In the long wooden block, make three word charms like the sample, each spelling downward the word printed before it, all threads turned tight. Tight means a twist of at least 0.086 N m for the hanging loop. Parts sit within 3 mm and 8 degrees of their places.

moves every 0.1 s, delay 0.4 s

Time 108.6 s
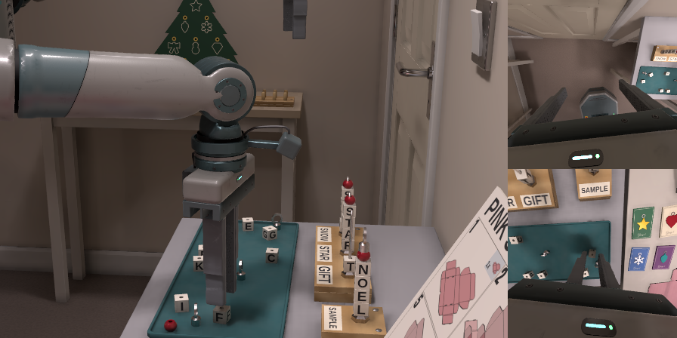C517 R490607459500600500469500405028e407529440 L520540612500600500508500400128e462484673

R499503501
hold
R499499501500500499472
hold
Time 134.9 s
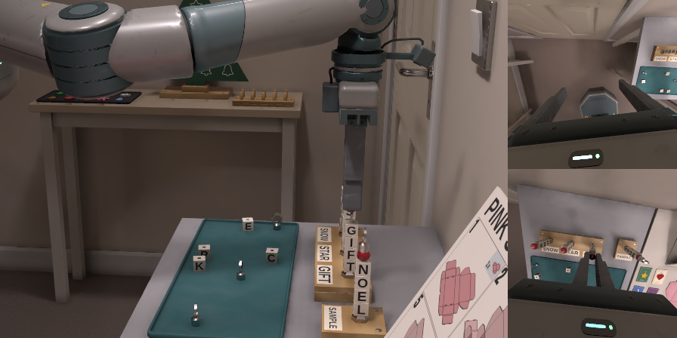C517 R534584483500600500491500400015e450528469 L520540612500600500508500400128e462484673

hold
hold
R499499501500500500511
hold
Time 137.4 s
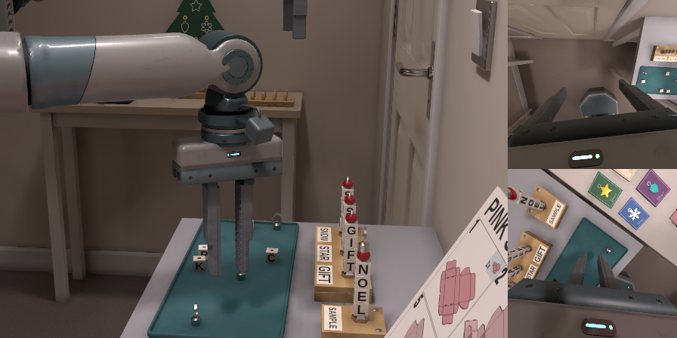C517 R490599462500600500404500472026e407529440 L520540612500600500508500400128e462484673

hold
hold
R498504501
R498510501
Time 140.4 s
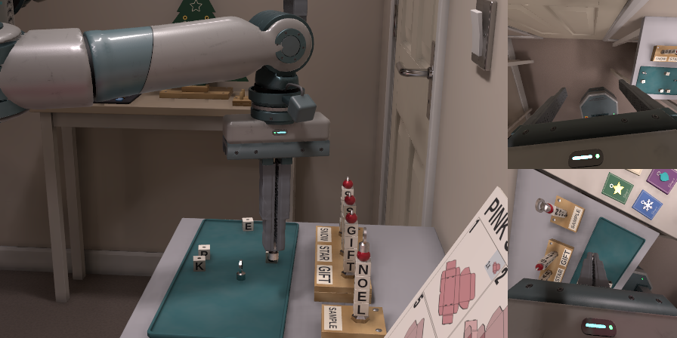C517 R509592471500600500402500482003e424531448 L521540612500600500508500400128e462484673

R535483520499494500500
R521490512
R509495506499498499500
R502497502500499499500
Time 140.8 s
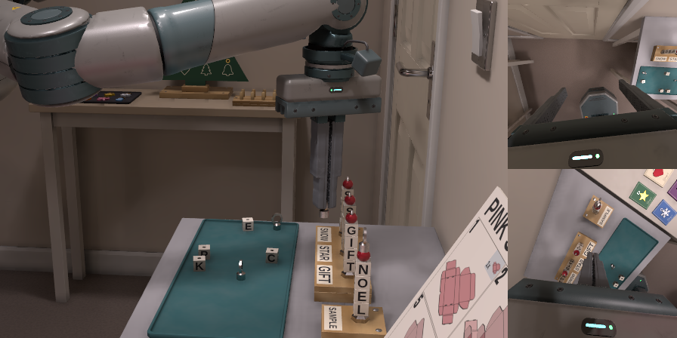C517 R526581480500600500404500471003e442528460 L521540612500600500508500400128e462484673

hold
hold
hold
R500502500
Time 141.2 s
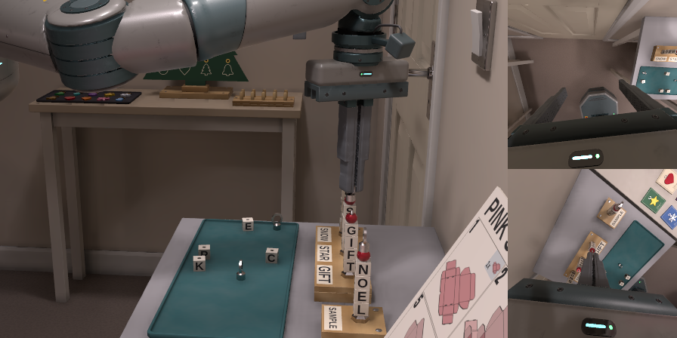C517 R534578484500600499406500467003e451525469 L521540612500600500508500400128e462484673

R501505498
R500507497
R500507498
R499507500
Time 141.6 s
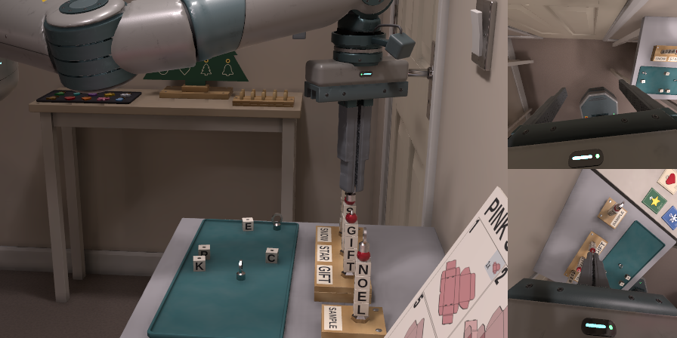C517 R534578484500600500406500466003e451525469 L520540612500600500508500400128e462484673

R499506501
R499504501
hold
hold
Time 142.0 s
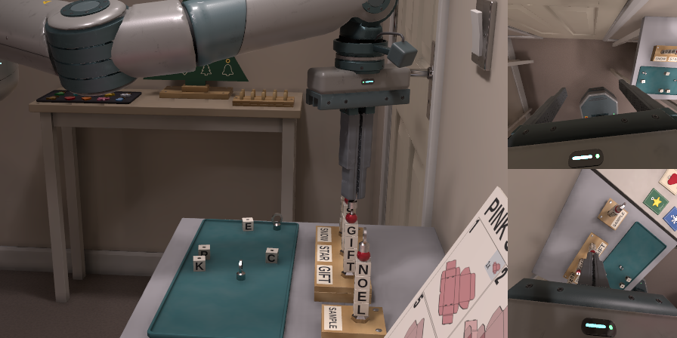C517 R534580483500600500406500466003e451526469 L521540612500600500508500400128e462484673

R499500501500522500500
R499500501500544500500
R499500501500563499500
R499500501500569499500
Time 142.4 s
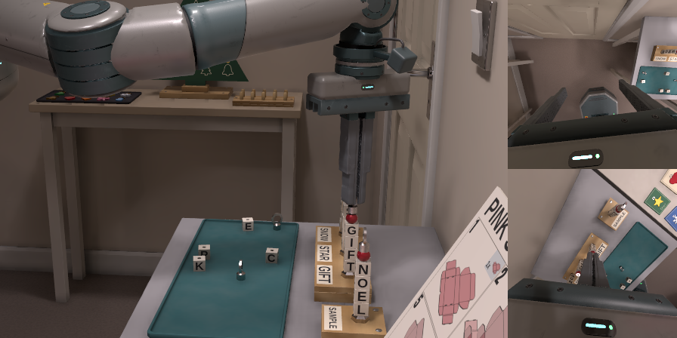C517 R534582483500600500406500466003e451527469 L520540612500600500508500400128e462484673

R499500501500570499500
R499500501500570500500
R499500501500570500500
R499500501500571500500
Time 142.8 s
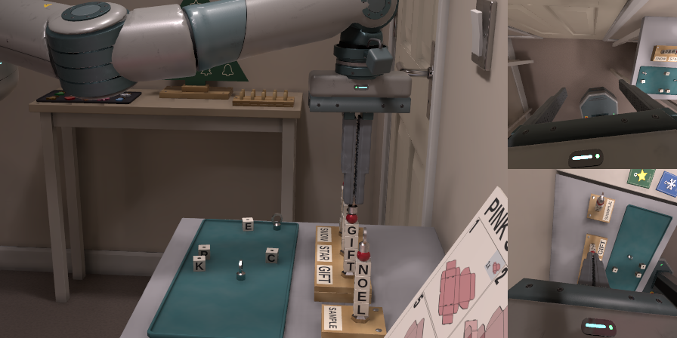C517 R534582483500600500401500512003e451528470 L520540612500600500508500400128e462484673

R499500501500571499500
R499500501500567499500
R499500501500549499500
hold
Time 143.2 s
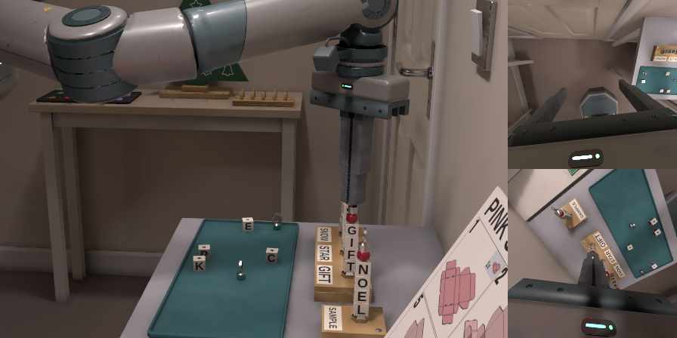C517 R534582483500600500439500579003e451529470 L520540612500600500508500400128e462484673

hold
R499500501500503500500
hold
hold
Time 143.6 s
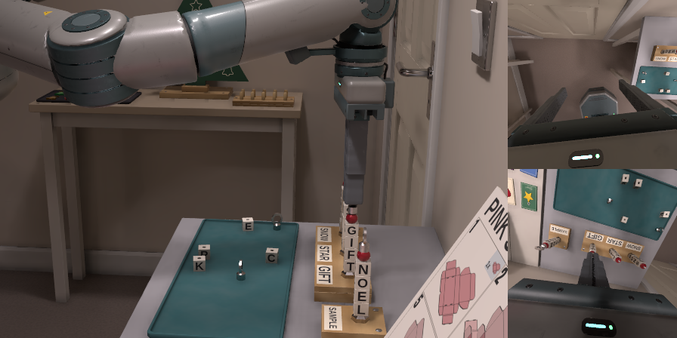C517 R534582483500600500503500600003e451530470 L520540612500600500508500400128e462484673

hold
R499499501
hold
hold
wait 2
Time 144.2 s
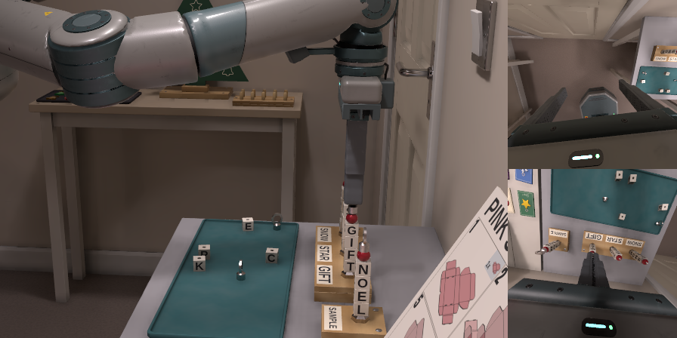C517 R534582483500600500508500600003e451530470 L520540612500600500508500400128e462484673

hold
hold
hold
R499499501500500500521
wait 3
R498498501500495499500
R498498501500475499500
R498499500500452500500
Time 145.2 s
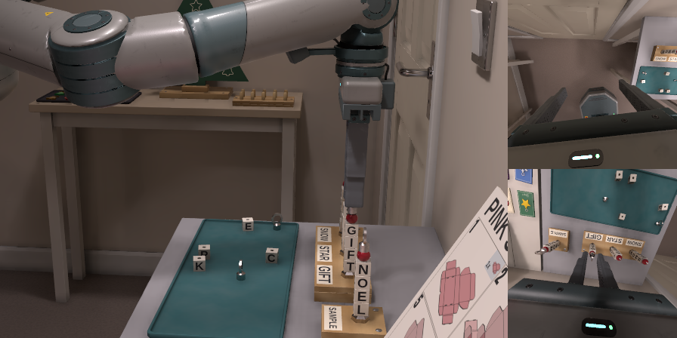C517 R534582483499600500508500600024e451530470 L521540612500600500508500400128e462484673

R499499501500435500500
R499499501500429500500
R499499501500427500500
R498498501500426500500
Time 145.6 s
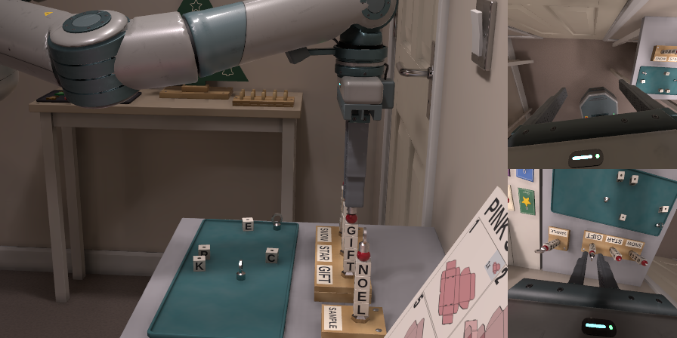C517 R534582483500600500501500600024e451530470 L520540612500600500508500400128e462484673

R499498501500426500500
R499498501500426500500
R499498501500427500500
R498499501500427500500
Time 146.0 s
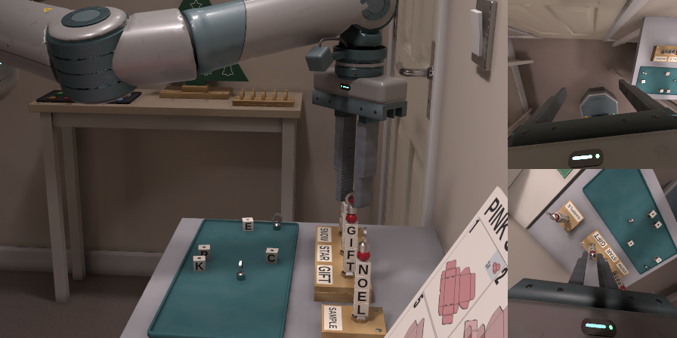C517 R534582483500600500432500573024e451529469 L521540612500600500508500400128e462484673

R498499501500426500500
R498499501500426500500
R499498501500426500500
R499498501500430500500
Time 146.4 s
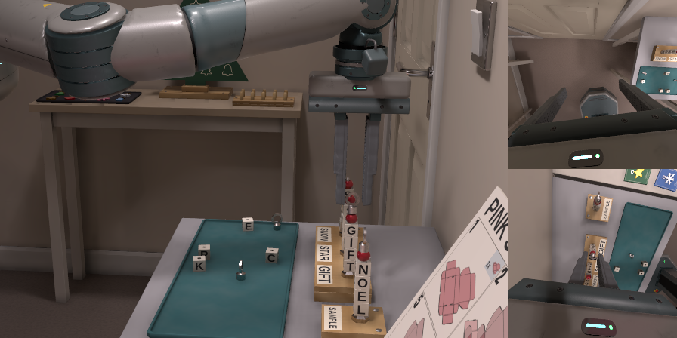C517 R534582483500600500400500498024e451527469 L520540612500600500508500400128e462484673

R499498501500441500500
R499499501500456500500
R498498500500472500500
R498499500499485500500
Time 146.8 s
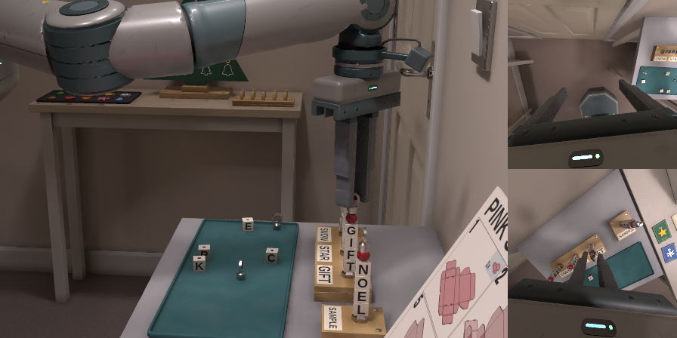C517 R534582483500600500435500424024e450526469 L520540612500600500508500400128e462484673

R498498500499493500500
hold
hold
R499499501500500500476
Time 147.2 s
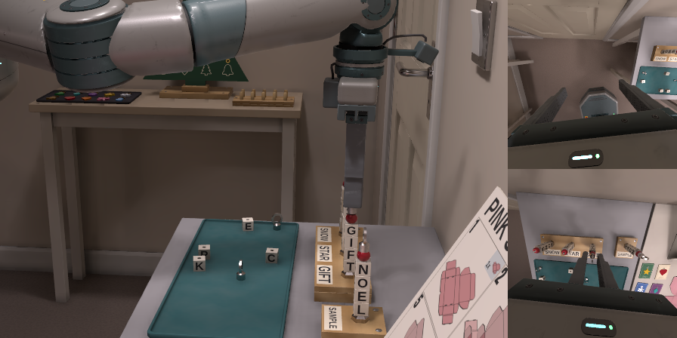C517 R534582483500600500486500401024e450525469 L520540612500600500508500400128e462484673

hold
hold
hold
R498499501500505500500
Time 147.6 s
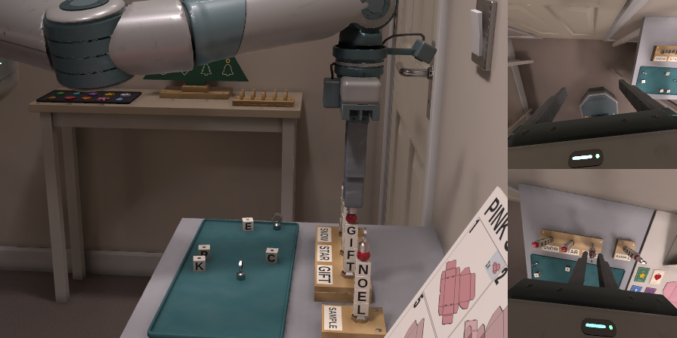C517 R534582482500600500493500400024e450525469 L520540612500600500508500400128e462484673

R498499501500524500500
R498499501500545500500
R499499501500561500500
R499499501500567500500
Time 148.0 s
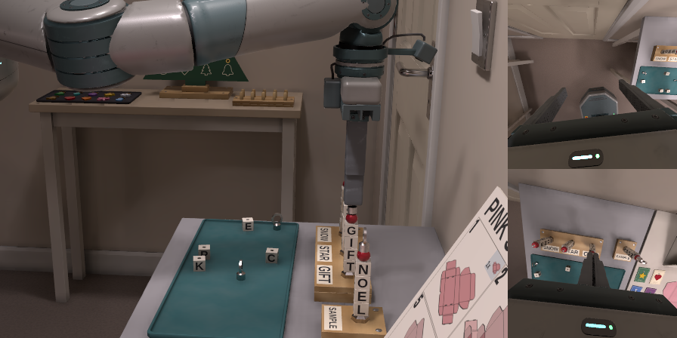C517 R534582482500600500493500400003e450525469 L520540612500600500508500400128e462484673

R499499501500568500500
R499499501500569499500
R499499501500569499500
R499499501500569499500
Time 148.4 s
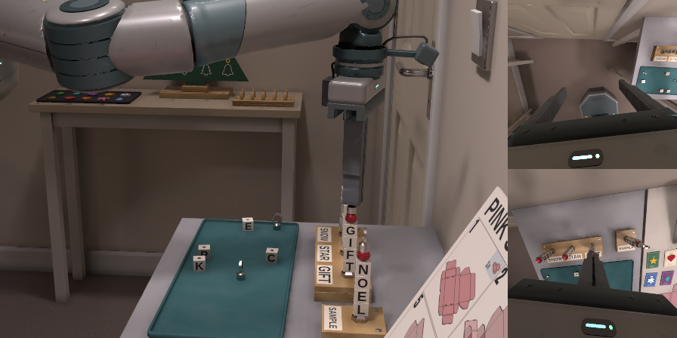C517 R534582482500600500455500411003e450526469 L520540612500600500508500400128e462484673

R499499501500569500500
R499499501499569500500
R499499501499569500500
R499499501500569500500
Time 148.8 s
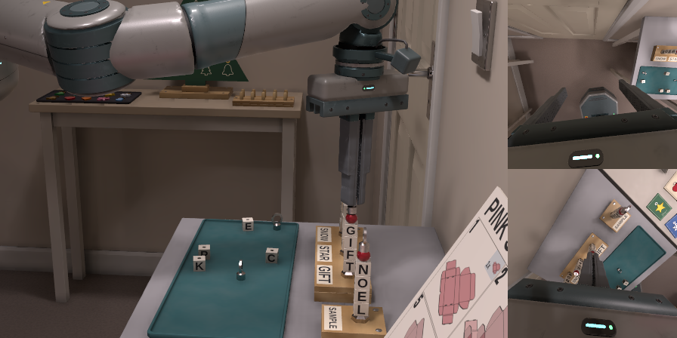C517 R534582482500600500405500468003e450527469 L520540612500600500508500400128e462484673

R499499501500569499500
R499499501500569499500
R499499501500569499500
R499499501500564500500
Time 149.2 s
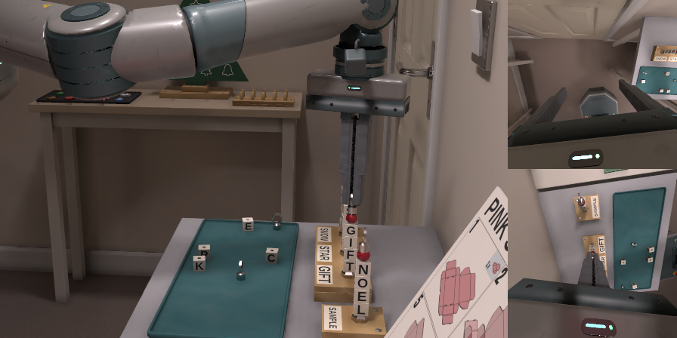C517 R534582482500600500410500544003e451528469 L520540612500600500508500400128e462484673

R499499501500545500500
R499499501500524500500
hold
hold
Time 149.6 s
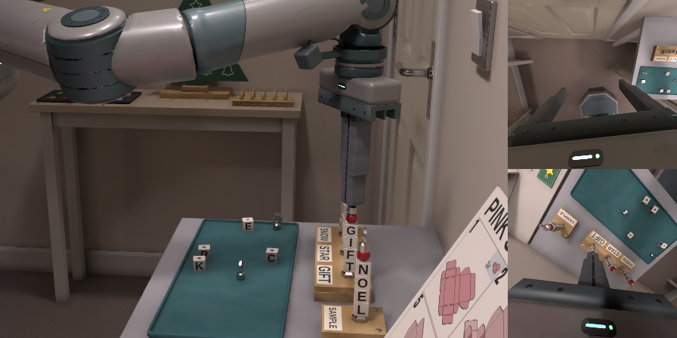C517 R534582482500600500468500595003e451529470 L520540612500600500508500400128e462484673

hold
R499499501500500499521
hold
hold
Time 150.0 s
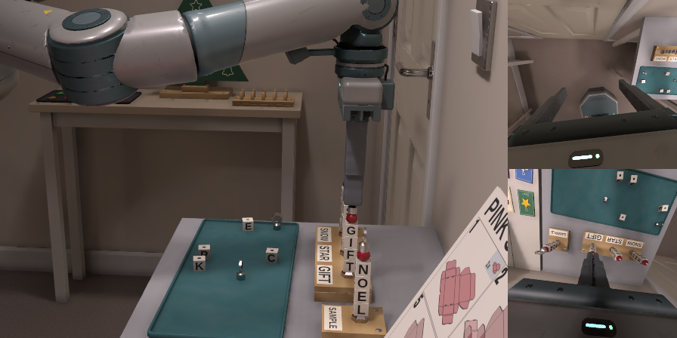C517 R534582482499600500507500600003e451530470 L520540612500600500508500400128e462484673

hold
hold
R498498501499486500500
R498498501499463500500
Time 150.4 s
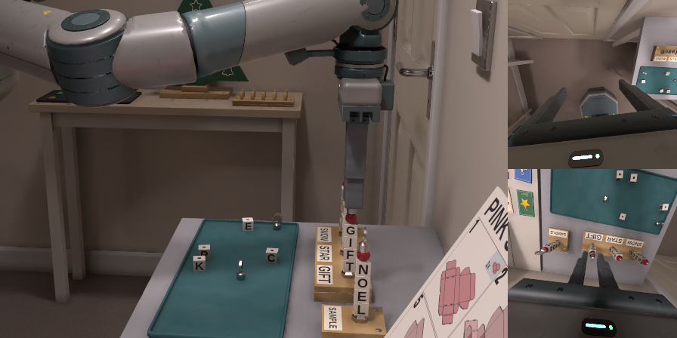C517 R534582482500600500507500600024e451530470 L521540612500600500508500400128e462484673

R499498501500442500500
R499498501500431500500
R499498501500428500500
R498498501500427500500
R499498501500426500500
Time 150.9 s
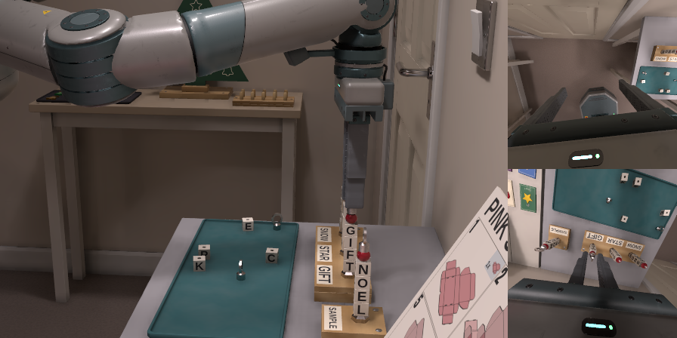C517 R534582482500600500494500600024e451530469 L520540612500600500508500400128e462484673

R499498501500426500500
R499499501500426500500
R498499501500427500500
R498499501500427500500
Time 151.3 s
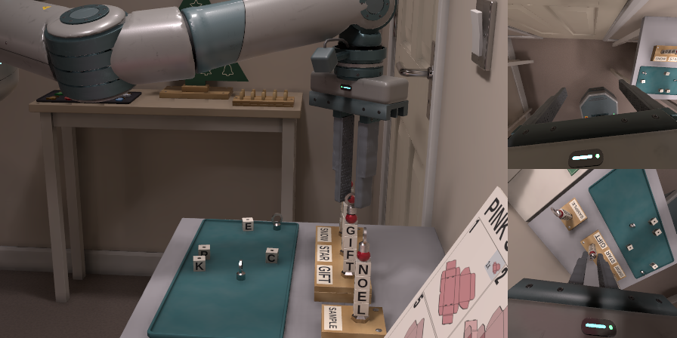C517 R534582482500600500424500565024e450528469 L520540612500600500508500400128e462484673

R498498501500426500500
R499498501500426500500
R499498501500426500500
R499499501500435500500
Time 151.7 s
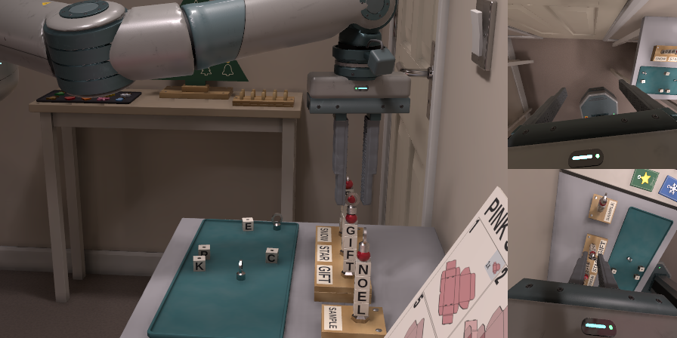C517 R534582482500600500401500487024e450527469 L520540612500600500508500400128e462484673

R499498501499448500500
R499498501499465500500
R498498501500479500500
R498499501500489500500
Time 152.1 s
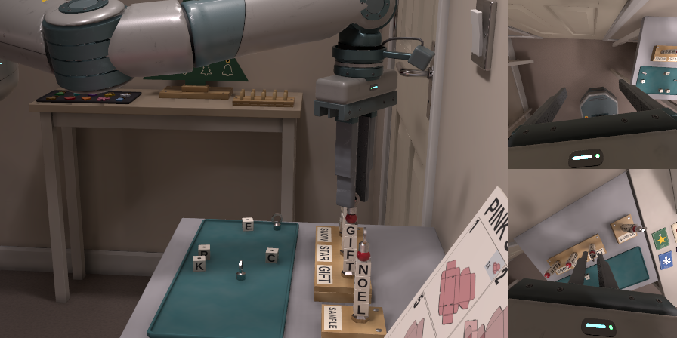C517 R534582482500600500443500418024e450526468 L520540612500600500508500400128e462484673

hold
hold
R499499501500500500476
hold
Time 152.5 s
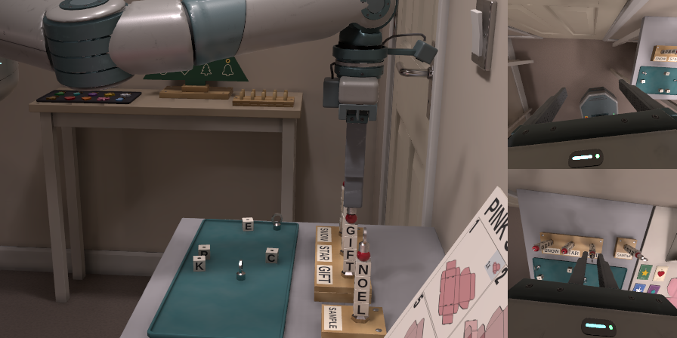C517 R534582483500600500489500401024e450525469 L520540612500600500508500400128e462484673

R499498501
hold
hold
R499498501500514500500
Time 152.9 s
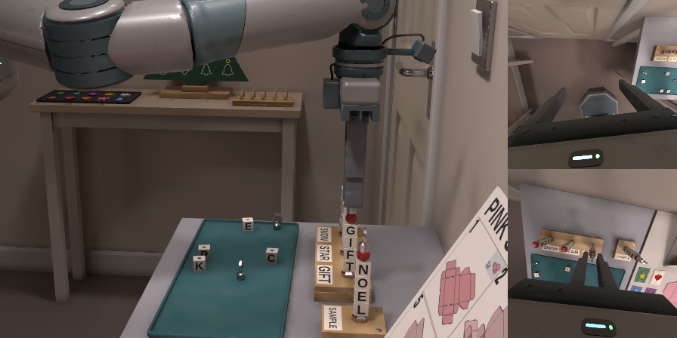C517 R534582482500600500493500400007e450525468 L520540612500600500508500400128e462484673

R499498501500535500500
R498498501500554500500
R498498501500565499500
R498498501500568499500
R499498501500569500500
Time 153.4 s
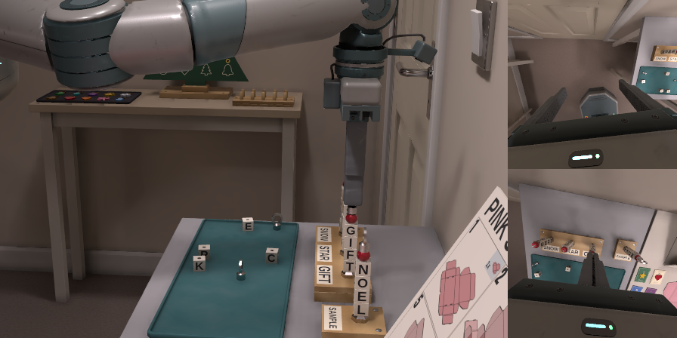C517 R534582482500600500490500400003e450525469 L521540612500600500508500400128e462484673

R499498501500569500500
R499498501500569500500
R499498501499569500500
R499498501500569500500
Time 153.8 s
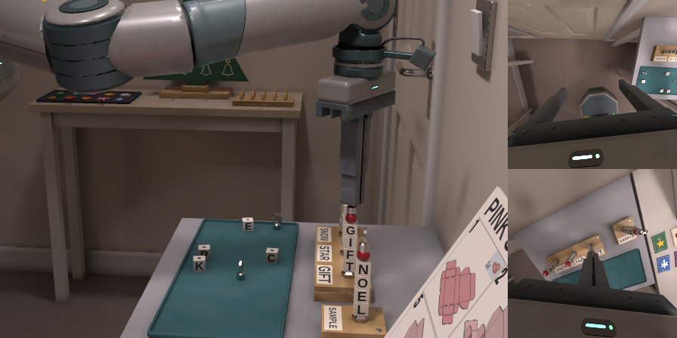C517 R534582482500600500431500427003e450526468 L521540612500600500508500400128e462484673

R499498501500569500500
R499498501500569499500
R499498501499569499500
R499498501499569499500
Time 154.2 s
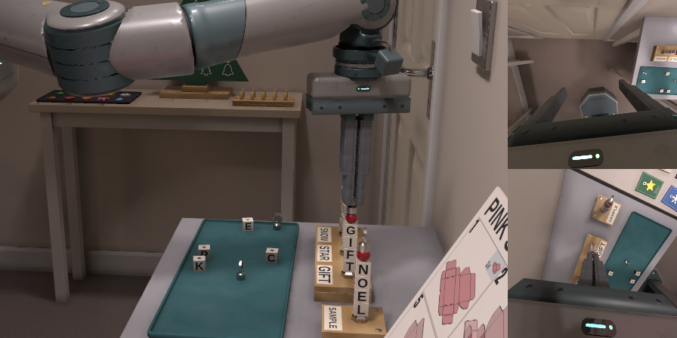C517 R534582482500600500400500497003e450527469 L521540612500600500508500400128e462484673

R499498501500569500500
R499498501500569499500
R499498501500556499500
R499498501499534499500
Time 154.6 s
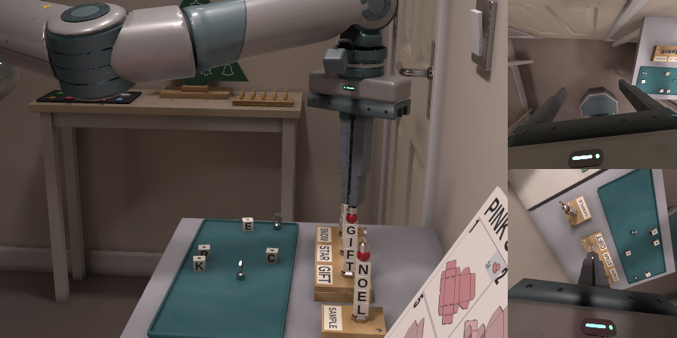C517 R534582482500600500427500569003e451528469 L520540612500600500508500400128e462484673

hold
R499498501500504500500
hold
hold
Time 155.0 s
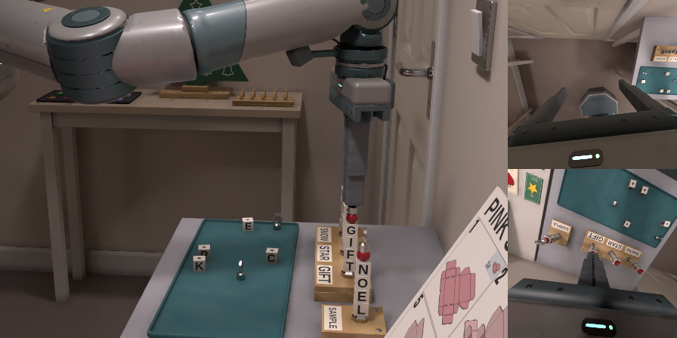C517 R534582482500600500495500600003e451529470 L521540612500600500508500400128e462484673

hold
hold
hold
hold
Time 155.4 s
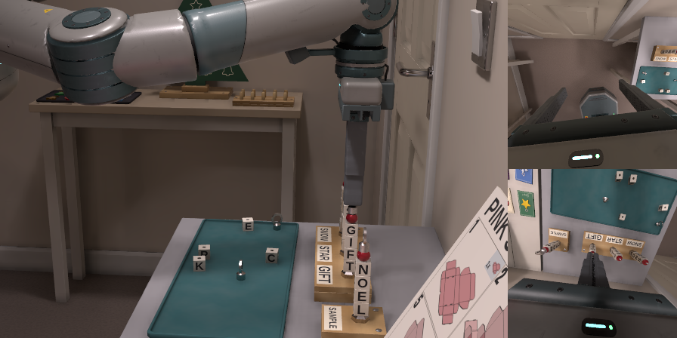C517 R534582482499600500507500600003e451529470 L521540612500600500508500400128e462484673

hold
R498498501500500499521
hold
R498498501
hold
R499498501500495500500
R499498501499475500500
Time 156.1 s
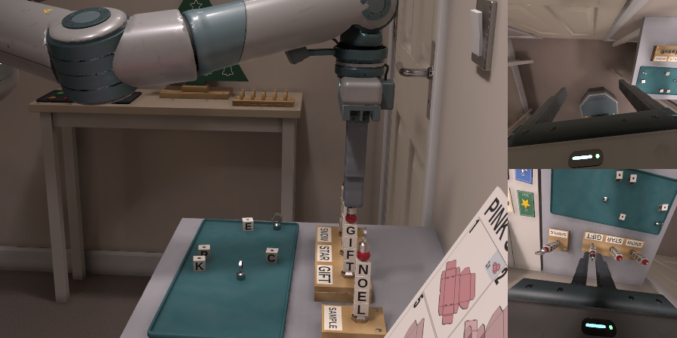C517 R534582482500600500507500600024e451529470 L521540612500600500508500400128e462484673

R499498501499452500500
R499499502500435500500
R499499501500429500500
R499499501500427500500
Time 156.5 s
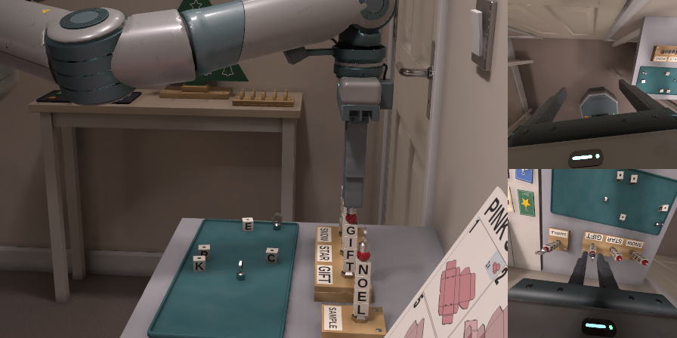C517 R534582482500600500505500600024e450529469 L521540612500600500508500400128e462484673

R499498501500427500500
R498498501500426500500
R498498501500426500500
R498498501500426500500
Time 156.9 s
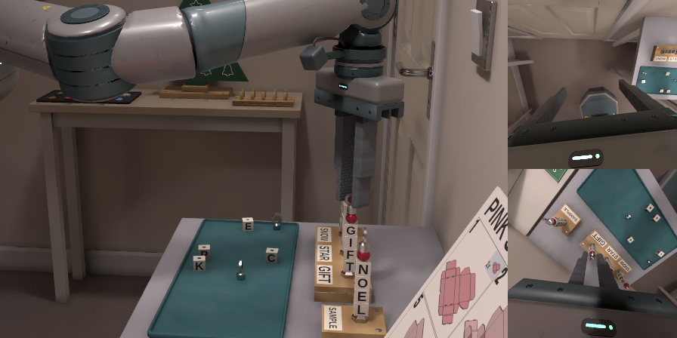C517 R534582482500600500440500580024e451528469 L520540612500600500508500400128e462484673

R499498501500426500500
R499498501500427500500
R499498501500427500500
R499499501500427500500
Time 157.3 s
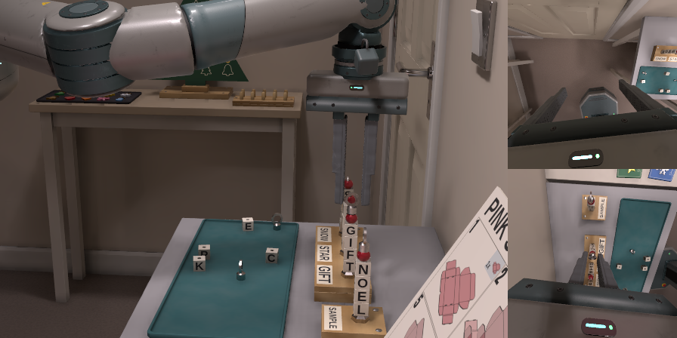C517 R534582483500600500400500508024e450527469 L520540612500600500508500400128e462484673

R499499501500429500500
R498499500500441500500
R498498500500456500500
R498498501499472500500
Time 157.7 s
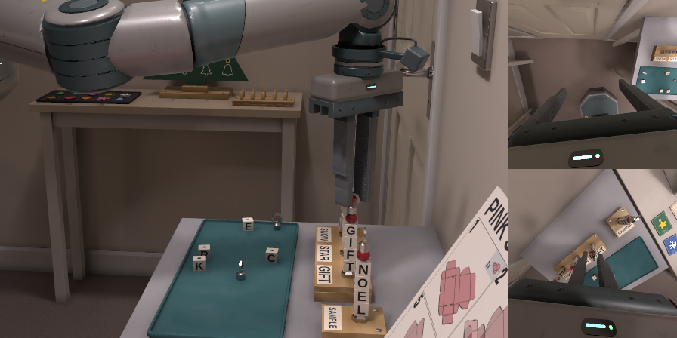C517 R534582483500600500427500432024e450526468 L521540612500600500508500400128e462484673

R499498501499484500500
hold
hold
hold
